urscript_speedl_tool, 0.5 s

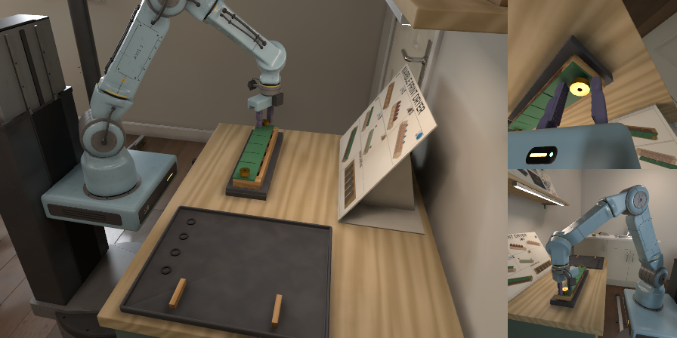R 56 506 1114, 0 100 1, 67 0 74, 37. Base. Camera 575, 1 53 85, 100 -2 0

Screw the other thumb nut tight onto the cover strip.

speedl(in_tool([0.029, -0.018, 0.000, 0.01, 0.01, -2.13]), a=5)
rq_move(123)
set_base([0.000, 0.000, 0.000])
